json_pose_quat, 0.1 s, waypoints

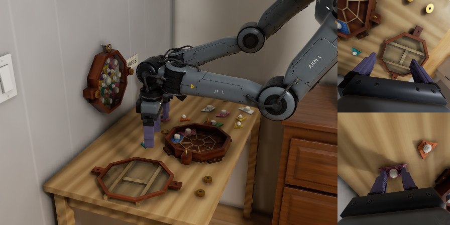R 601 -294 22, 0 0 -100, -90 43 0, 40. L 556 109 138, 0 0 -100, 0 100 0, 94. Base. Camera 341 1192 719, 14 -90 -42, -99 -15 0
{"right": {"position": [0.601, -0.294, 0.022], "rotation": [0.001, 0.536, -0.844, -0.001], "gripper": 0.040}, "left": {"position": [0.556, 0.109, 0.138], "rotation": [0.000, 0.000, 1.000, 0.000], "gripper": 0.094}, "base": [0.000, 0.000, 0.000]}

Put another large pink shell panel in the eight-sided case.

{"right": {"position": [0.601, -0.294, 0.021], "rotation": [-0.001, 0.536, -0.844, 0.000], "gripper": 0.000}}
